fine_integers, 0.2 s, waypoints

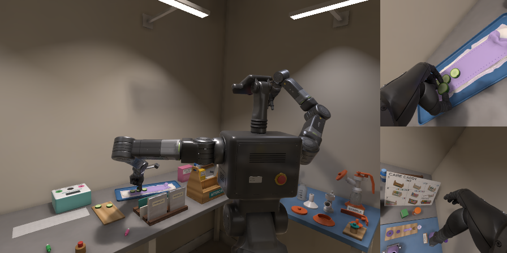R 481 -292 563, 0 0 -100, 100 0 0, 96, tips 15 -12 123, 21 106 124, 4 106 125, -13 107 122, -28 104 102. L 441 528 41, 1 0 -100, -96 -28 -1, 14, tips 17 -25 107, 17 -65 108, 6 -43 73, -10 -40 65, -21 -39 58. Base. Camera -797 386 597, 98 -13 -13, -13 -99 3
48145,-29203,56257,-22192,-22191,13,9600,1498,-1203,12307,2111,10564,12424,396,10632,12533,-1253,10667,12163,-2814,10435,10223,44143,52782,4136,-25087,18807,-179,1440,1665,-2498,10669,1741,-6549,10768,649,-4327,7313,-951,-4001,6490,-2124,-3933,5828,0,0,0

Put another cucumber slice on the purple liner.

48191,-29226,56236,-22183,-22184,7,9600,1492,-1200,12307,2112,10562,12425,393,10631,12533,-1256,10666,12164,-2816,10434,10224,48039,48935,3191,-25208,18557,-269,1361,1662,-2556,10634,1740,-6428,10713,648,-4341,7256,-955,-3994,6493,-2103,-3935,5833,0,5,-2
